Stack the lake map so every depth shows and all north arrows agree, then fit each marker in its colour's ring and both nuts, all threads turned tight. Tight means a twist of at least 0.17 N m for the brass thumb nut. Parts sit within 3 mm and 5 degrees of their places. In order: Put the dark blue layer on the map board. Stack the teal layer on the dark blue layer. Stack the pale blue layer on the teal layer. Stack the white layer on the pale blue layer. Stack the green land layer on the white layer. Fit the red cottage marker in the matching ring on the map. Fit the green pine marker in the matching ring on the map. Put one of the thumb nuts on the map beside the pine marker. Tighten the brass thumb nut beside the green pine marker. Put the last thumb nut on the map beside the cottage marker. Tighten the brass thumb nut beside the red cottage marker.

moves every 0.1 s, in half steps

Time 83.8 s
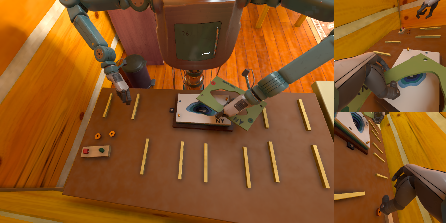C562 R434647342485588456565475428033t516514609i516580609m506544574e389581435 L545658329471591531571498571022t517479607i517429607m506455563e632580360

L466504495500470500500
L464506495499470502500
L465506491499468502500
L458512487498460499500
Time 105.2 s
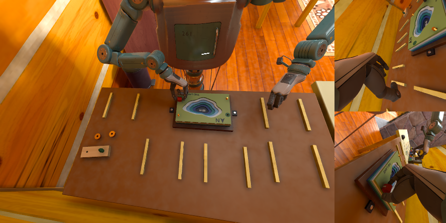C562 R499664353495587452599500489017t515525625i515569626m507543571e412631403 L597647325506589454578524557028t516483607i516424607m506457574e659587410

Rm499500502
Rm499500502
R500498500
R500494500m500501502
R500486500
R500474500
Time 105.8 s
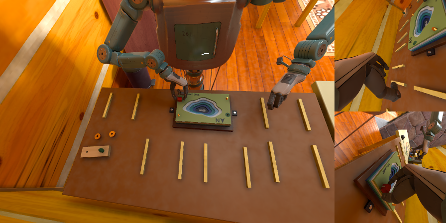C562 R499663353495587452599500489017t515524625i515569626m506543574e412630403 L597647325506589454578524557028t516483607i516424607m506457574e659587410

R500462500
R500460500
R500468500
R500480500
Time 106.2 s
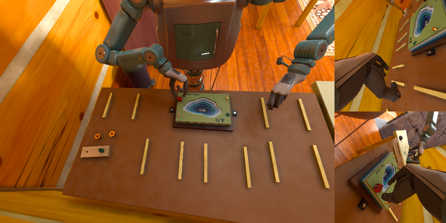C562 R499655353495587452599500489017t515524625i515569626m506543574e412628400 L597647325506589454578524557028t516483607i516424607m506457574e659587410

hold
hold
hold
R492498492t501498500i500501500
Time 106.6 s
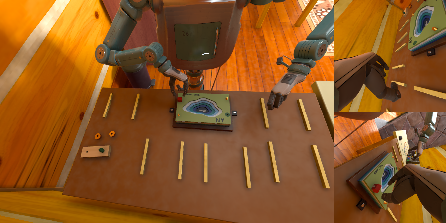C562 R499654353495587452599500489017t515524625i515569626m506543574e412628399 L597647325506589455578524557028t516483607i516424607m506457574e659587410

R480496480502502501500
R462492461502506501500i500501500
R447488449501508498500
R429486438500512500500
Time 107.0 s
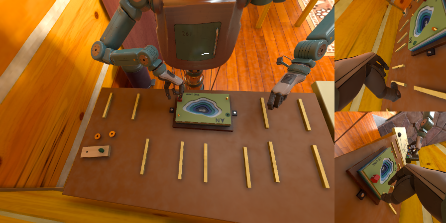C562 R492653346493588453599500485020t515523625i515571626m506543574e407623400 L597647325506589454578524557028t516483607i516424607m506457574e659587410

R418486435500514500500
R411488438500514500500
R407490443500514500500
R404492448500514500500
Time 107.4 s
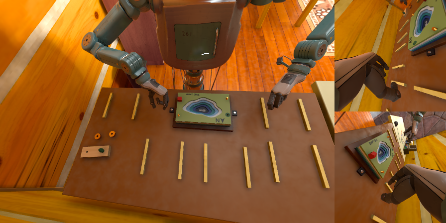C562 R473650333489588454597500475020t515523625i515571626m506543574e400614404 L597647325506589454578524557028t516483607i516424607m506457574e659587410

R403494450500516500500
R403498450499516502500
R404498448499514502500
R406500447499514502500
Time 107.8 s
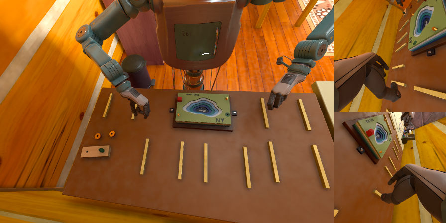C562 R452649322484588455594500465020t515523625i515571626m506543574e396608408 L597647325506589454578524557028t516483607i516424607m506457574e659587410

R405500444499514502500
R408502441498514499500
R408504441498516499500
R410506441498516501500
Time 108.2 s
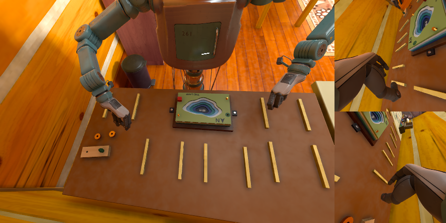C562 R432650310479588457589499455020t515523625i515571626m506543574e397608407 L597647325506589454578524557028t516483607i516424607m506457574e659587410

R410508441498514501500
R412516442498514501500
R414526443499514502500
R422536449499512504500
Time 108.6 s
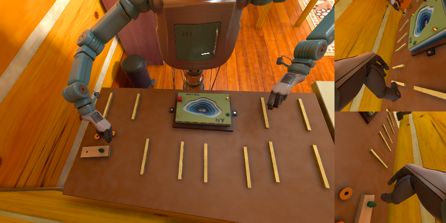C562 R413653298474587459584499446020t515523625i515571626m506543574e401610399 L597647325506589454578524557028t516483607i516424607m506457574e659587410

R436540459497510503500
R456534472498508501500
R473522483
R489512493499502502500
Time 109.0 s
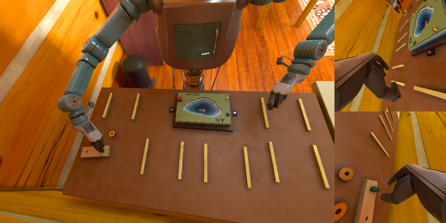C562 R402660291472587459581499442020t515523625i515571626m506543574e406612393 L597647325506589455578524557028t516483607i516424607m506457574e659587410

hold
R500502500
hold
hold
R500510500
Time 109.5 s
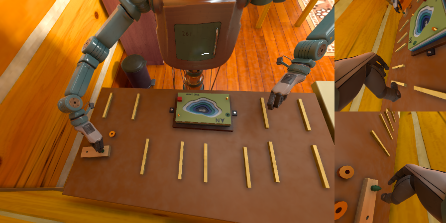C562 R402660291471586459581500442020t515523625i515571626m506543574e406612392 L597647325506589455578524557028t516483607i516424607m506457574e659587410

R500524500
R498536499500502500500
R498538499
R500532500
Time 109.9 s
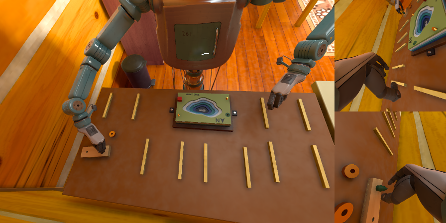C562 R402667291471587459581500441020t515523625i515571626m506543574e408615392 L597647325506589455578524557028t516483607i516424607m506457574e659587410

R500524500
hold
R500504500
R500500500
hold
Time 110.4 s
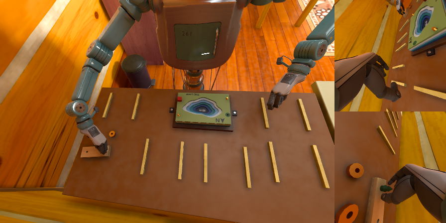C562 R402670291470586459581500441020t515523625i515571626m506543574e409616391 L597647325506589454578524557028t516483607i516424607m506457574e659587410

Rt500504500i500496500
Rt500506500i500494500
R502500501502498501500t500506500i500494500
Rt500505500i500493500
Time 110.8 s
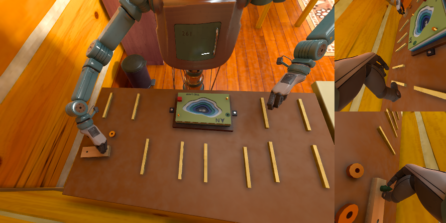C562 R402670291471587460581500442011t516528625i515565626m506543574e409616391 L597647325506589454578524557028t516483607i516424607m506457574e659587410

Rt499505500i500493500
Rt499505500i500493500
Rt500505500i501493500
Rt501502499i501496499
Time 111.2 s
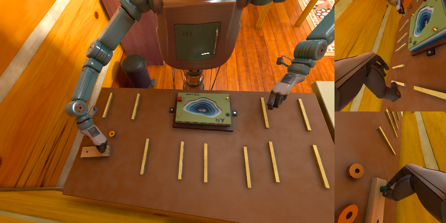C562 R402670291471587460581500442005t515532625i516559627m506543574e409616391 L597647325506589454578524557028t516483607i516424607m506457574e659587410

R498500499t501506498i501492497m500500499
R498496499t501511496i502489495m500500497
R500488500t501513496i502488496
R500482500t501513496m500500497
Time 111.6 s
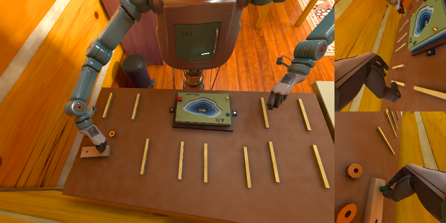C562 R402668291471587460581501442003t515533624i516558626m506543571e409616391 L597647325506589455578524557028t516483607i516424607m506457574e659587410

R500476500i502488496m500500497e489484503
R500464500m500500497
R500454500m500500497
R500462500
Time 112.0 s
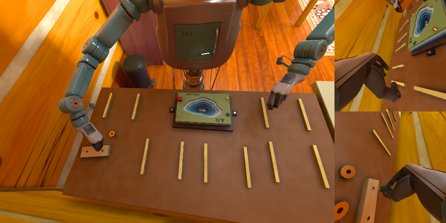C562 R402661291471587460581501442003t515533624i516558626m506544568e406612392 L597647325506589454578524557028t516483607i516424607m506457574e659587410

R500474500m500500497
R500486500
Rm500500497
hold
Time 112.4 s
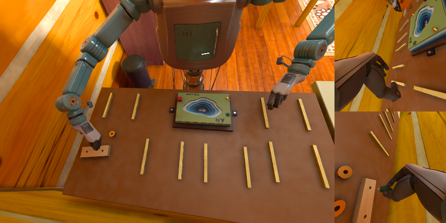C562 R402658291471587460581501442003t515533624i516558626m506544565e405611392 L597647325506589454578524557028t516483607i516424607m506457574e659587410

hold
R512498501m500501498
R526494505499498498500
R548490513499494498500
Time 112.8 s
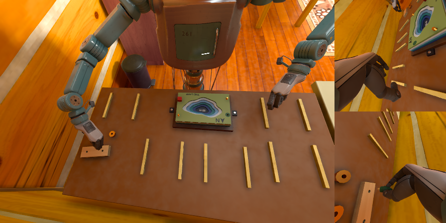C562 R406657292472587459582499442003t515533624i516558626m506545563e405611393 L597647325506589455578524557028t516483607i516424607m506457574e659587410

R567484519499492498500
R583482522499492498500
R589484523501492498500
R593484524501490498500
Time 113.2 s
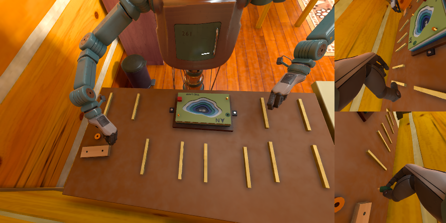C562 R424654296475587457585498448003t515533624i516558626m506545563e402611397 L597647325506589455578524557028t516483607i516424607m506457574e659587410

R593488524499490498500
R593492524499490498500
R595492525499490498500e503502497
R595494525499492498500
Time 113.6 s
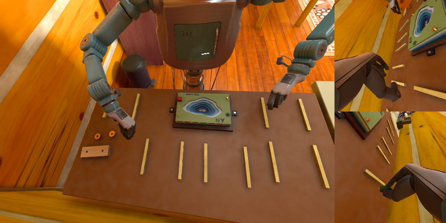C562 R441652301479587455588497453003t515533624i516558626m506545563e403612398 L597647325506589455578524558028t516483607i516424607m506457574e659587410

R593496524499492498500
R595498525499490498500t502512497
R595496525499490498500
R595496525499490498500
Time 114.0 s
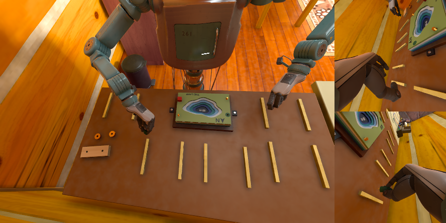C562 R464651306484586452591495459003t515533624i516558626m506545563e406615395 L597647325506589455578524558028t516483607i516424607m506457574e659587410

R593498524501490498500
R593500524499490498500
R593500524499490498500
R593500524499490498500
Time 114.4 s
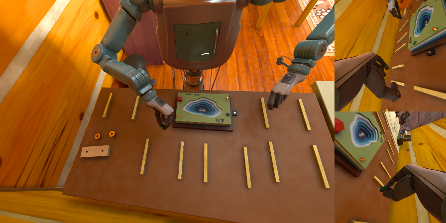C562 R484651311488586450594493466003t515533624i516558626m506545563e413621389 L597647325506589455578524558028t516483607i516424607m506457574e659587410

R593500524499490498500
R595502525499490498500
R595504525498490499500
R595504525498490499500
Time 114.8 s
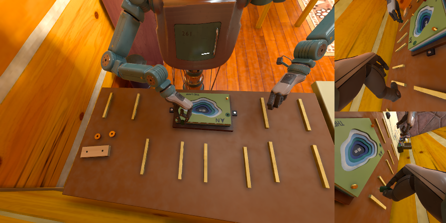C562 R502651316492586449596492472003t515533624i516558626m506545563e424626383 L597647325506589455578524558028t516483607i516424607m506457574e659587410

R593502524499492498500
R593502524499492498500
R593504524498490499500
R595504525498490499500
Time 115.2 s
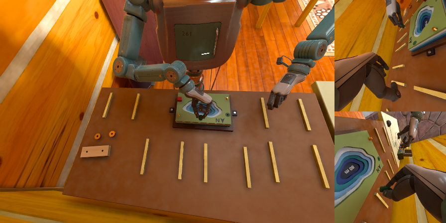C562 R525652321497585447597491480003t515533624i516558626m506545563e437630378 L597647325506589455578524558028t516483607i516424607m506457574e659587410

R593506524498490499500
R593510524499490498500
R591514524499492498500
R587518523499492498500
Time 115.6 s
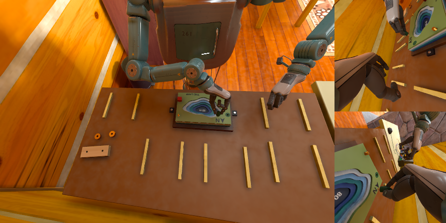C562 R542654326500585447598490485003t515533624i516558626m506545563e452633375 L597647325506589455578524558028t516483607i516424607m506457574e659587410

R577518520498492499500
R556516515498494499500t503512496
R534512511
R515506504
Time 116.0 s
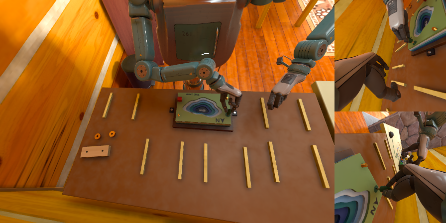C562 R555657329503584446599490489003t516533624i516558626m506545563e462635375 L597647325506589455578524558028t516483607i516424607m506457574e659587410

hold
hold
R500500500500498500500
hold
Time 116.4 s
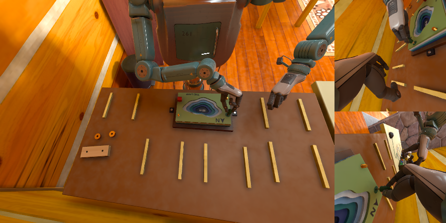C562 R556657329503584446599490490003t517533624i516558626m506545563e463635375 L597647325506589455578524557028t516483607i516424607m506457574e659587410

hold
R498500499501500502500
R499500498500500506500
R501502498502500509500
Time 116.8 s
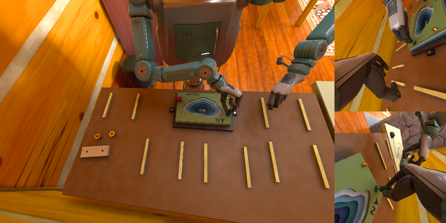C562 R555657329502584446599492490003t517533624i516558626m506545563e463634374 L597647325506589455578524557028t516483607i516424607m506457574e659587410

R502502501502500509500
R500500500500500506500
hold
hold
hold
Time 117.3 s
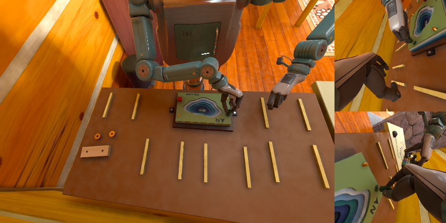C562 R555658329498584446599496490003t517533624i516558626m506545563e465633373 L597647325506589455578524557028t516483607i516424607m506457574e659587410

R502504501
R502506501500502500500
R502506501t501511497
R502504501
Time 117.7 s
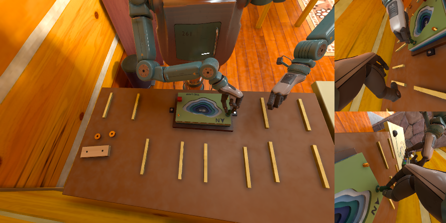C562 R556659329497585447599496489003t517533624i516558626m506545563e465633374 L597647325506589455578524557028t516483607i516424607m506457574e659587410

R500504500
R500504500
hold
hold
hold
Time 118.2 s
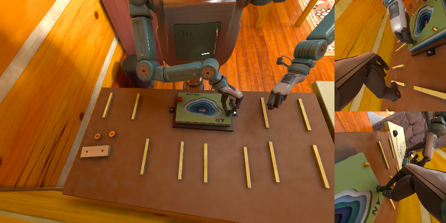C562 R556659329497584447599496489004t516533624i516558626m506545563e465634374 L597647325506589455578524557028t516483607i516424607m506457574e659587410

R500504500
R500510500502498501500
R499514498502498499500
R499512498
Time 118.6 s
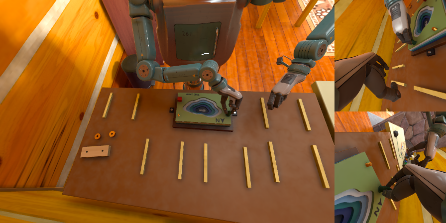C562 R556661329498585447599496490004t516533624i516557626m506545563e465634374 L597647325506589455578524557028t516483607i516424607m506457574e659587410

hold
hold
R500502500
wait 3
Rt501506498i501494498
Rt501500500i500499500
Rt500499500i500501500
Rt500498500i500501500
Rt500498500i500502500
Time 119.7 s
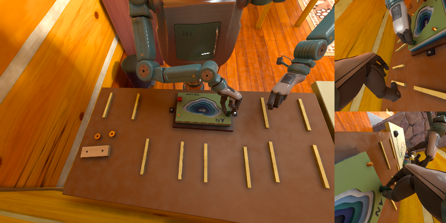C562 R556662329499585447599496490007t516531624i516559626m506545563e465634375 L597647325506589454578524557028t516483607i516424607m506457574e659587410

Rt500497500i499503500
Rt500492500i499511499m500499504
hold
Rt500496500i500506500m500499508
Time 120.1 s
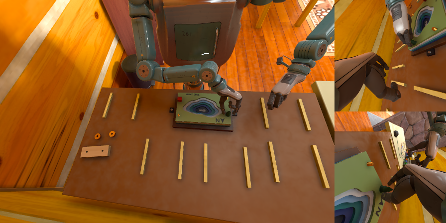C562 R555662329498585447599496490018t516524624i515569625m506544566e465634375 L597647325506589454578524557028t516483607i516424607m506457574e659587410

hold
Rt500501500m500500506
R500498500m500500502
R500492500m500500502
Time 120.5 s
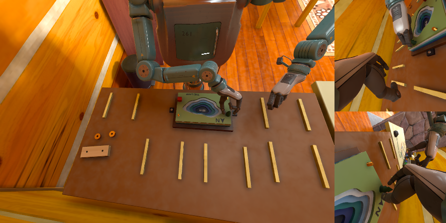C562 R555662329498585447599496490017t516524624i516570626m506543572e465634375 L597647325506589454578524557028t516483607i516424607m506457574e659587410

R500486500m500500502
R500474500
R500460500
R502458501
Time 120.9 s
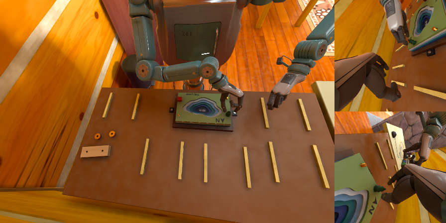C562 R555656329499585447599496490017t516524624i516570626m506543574e465632373 L597647325506589455578524557028t516483607i516424607m506457574e659587410

R500468500
R500482500
R500492500
hold
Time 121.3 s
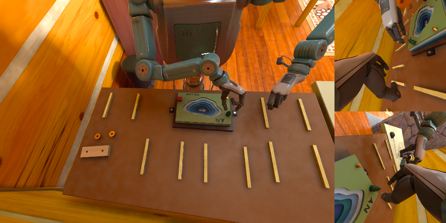C562 R555652329499585447599496490017t516524624i516570626m506543574e465631372 L597647325506589455578524557028t516483607i516424607m506457574e659587410

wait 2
Rt499499500i500502500m500500501
Rt499491501i501511501m499501511
Rt499479502i503522502m498515535
Rt500471500i504526500m499542547
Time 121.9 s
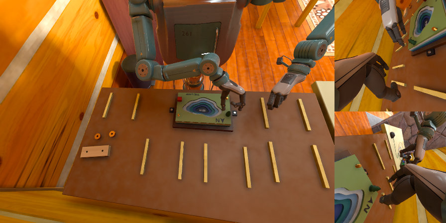C562 R555652329499585447599496490043t515510626i517587628m505549600e465631372 L597647325506589455578524557028t516483607i516424607m506457574e659587410

Rt501473497i506522497m500554537
Ri506514497m502547515
Rt500492498i504508498m502527502
hold
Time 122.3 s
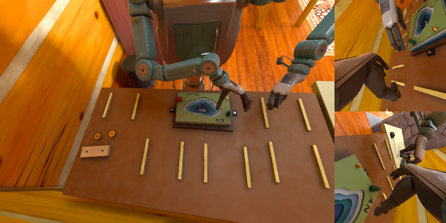C562 R555652329499585447599496490096t515488623i524606624m506604626e465631372 L597647325506589454578524557028t516483607i516424607m506457574e659587410

Rm500504499
Rt500506501i500498500m500499499
R492500500501502498500t500511501i500493501m500493499
R480498499502504499500t500513501i500489501m500488500
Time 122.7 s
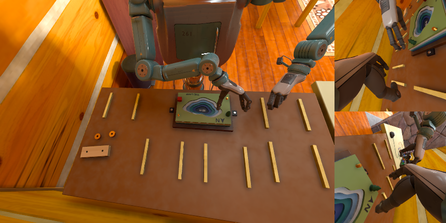C562 R554652329499585448599495489089t515496624i524598627m506601625e465631372 L597647325506589455578524557028t516483607i516424607m506457574e659587410

R458498495505508495500t500513500i500492499m500487500
R437496490506512491500t500512500m500487500
R414494488507518489500t500512500i500494499m500488500
R398494488507522487500t500513500i500489500m500488500
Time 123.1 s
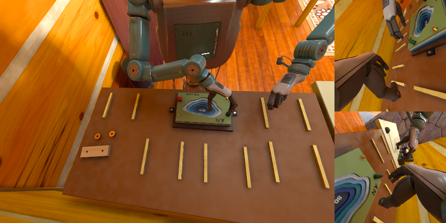C562 R540651327499588452597489479061t515511624i524589625m506585625e454633374 L597647325506589454578524557028t516483607i516424607m506457574e659587410

R390496488506522485500t500505500i500488500m500488500
R388496487502522484500t500503500i500488500m500495500e404504543
R390494486500522484500t500502500i500495500m500495500
R390494486500522484500i500496500m500498500
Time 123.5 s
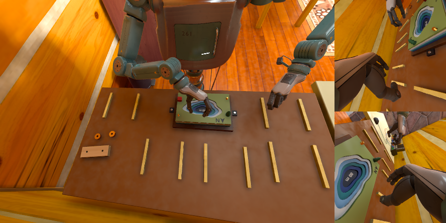C562 R516650324502588453590478463045t515517624i523577625m506576625e434634384 L597647325506589454578524557028t516483607i516424607m506457574e659587410

R390498488500522484500t500500499i500499500m500499500
R388498487498524483500t500504500i500496500m500498500
R388498487500524484500t500499500i500499500m500501500
R390496488502522484500t500504500i500498500m500498500
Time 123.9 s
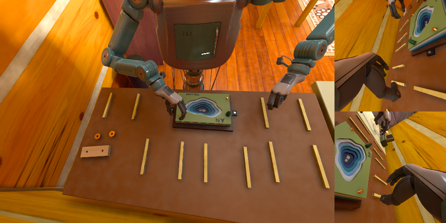C562 R495649322505588452581468450041t515519624i523574625m506575625e417632398 L596647325506589454578524557028t516483607i516424607m506457574e659587410

R390498486508522486500t500501500i500501500m500500501
R390500486514524487500t500501500m500500501
R389500484517524490500t500499500m500501500
R391502484520524493500
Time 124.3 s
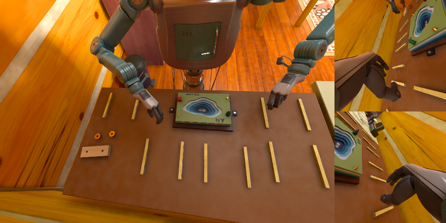C562 R469649319506592461566467433041t515519624i523575625m506575626e405624408 L597647325506589454578524557028t516483607i516424607m506457574e659587410

R391502482524524496500
R391502484528526497500
R391502484527526499500
R391504484525526500500
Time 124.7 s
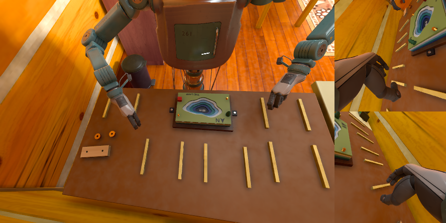C562 R445650317503598478552480417041t515519624i523575625m506575625e399615411 L597647325506589454578524557028t516483607i516424607m506457574e659587410

R391510484525526500500
R392520485523526500500
R399536484520524501500
R405552486516522502500
